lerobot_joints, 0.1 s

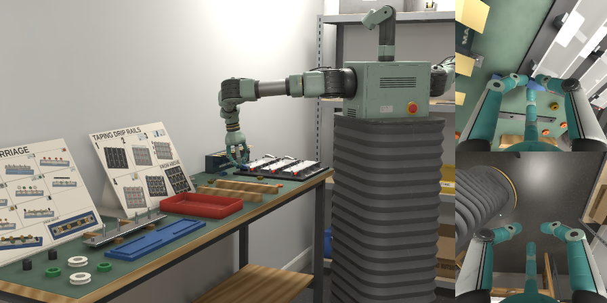R joints 105 53 -119 120 -112 86 -68, 405 -270 119, -6 0 -100, 27 -96 -2, 37, tips 0 -27 146, 23 14 147, -23 13 146. L joints 80 69 -101 87 -105 81 -81, 448 451 36, -3 -18 -98, 29 -94 16, 15, tips 0 16 145, 12 -7 146, -14 -8 146. Torso joints 436. Base. Camera -2028 1164 505, 95 -25 -16, -26 -97 0
{"right_j1.pos": 105.1, "right_j2.pos": 53.3, "right_j3.pos": -119.2, "right_j4.pos": 119.7, "right_j5.pos": -112.3, "right_j6.pos": 86.1, "right_j7.pos": -67.6, "right_grip.pos": 26, "right_thumb_x.pos": 0.0, "right_thumb_y.pos": -26.7, "right_thumb_z.pos": 146.2, "right_index_x.pos": 22.9, "right_index_y.pos": 13.5, "right_index_z.pos": 146.7, "right_middle_x.pos": -22.8, "right_middle_y.pos": 13.2, "right_middle_z.pos": 146.3, "left_j1.pos": 80.2, "left_j2.pos": 69.1, "left_j3.pos": -100.6, "left_j4.pos": 87.0, "left_j5.pos": -105.0, "left_j6.pos": 81.2, "left_j7.pos": -81.5, "left_grip.pos": 10, "left_thumb_x.pos": 0.0, "left_thumb_y.pos": 16.2, "left_thumb_z.pos": 145.2, "left_index_x.pos": 11.7, "left_index_y.pos": -7.1, "left_index_z.pos": 145.6, "left_middle_x.pos": -14.0, "left_middle_y.pos": -8.0, "left_middle_z.pos": 145.7, "t1.pos": 436.2, "forward.pos": 0.0, "left.pos": 0.0, "turn_left.pos": 0.0}

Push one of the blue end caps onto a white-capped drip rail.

{"right_j1.pos": 105.1, "right_j2.pos": 53.2, "right_j3.pos": -119.2, "right_j4.pos": 119.6, "right_j5.pos": -112.3, "right_j6.pos": 86.1, "right_j7.pos": -67.7, "right_grip.pos": 26, "right_thumb_x.pos": 0.0, "right_thumb_y.pos": -26.1, "right_thumb_z.pos": 146.3, "right_index_x.pos": 23.0, "right_index_y.pos": 13.6, "right_index_z.pos": 146.6, "right_middle_x.pos": -22.5, "right_middle_y.pos": 13.1, "right_middle_z.pos": 146.6, "left_j1.pos": 80.1, "left_j2.pos": 68.1, "left_j3.pos": -100.5, "left_j4.pos": 86.5, "left_j5.pos": -105.0, "left_j6.pos": 81.2, "left_j7.pos": -81.1, "left_grip.pos": 0, "left_thumb_x.pos": 0.0, "left_thumb_y.pos": 11.5, "left_thumb_z.pos": 143.1, "left_index_x.pos": 7.8, "left_index_y.pos": -4.1, "left_index_z.pos": 143.8, "left_middle_x.pos": -7.9, "left_middle_y.pos": -3.4, "left_middle_z.pos": 142.6, "t1.pos": 436.1, "forward.pos": 0.0, "left.pos": -0.1, "turn_left.pos": 0.0}
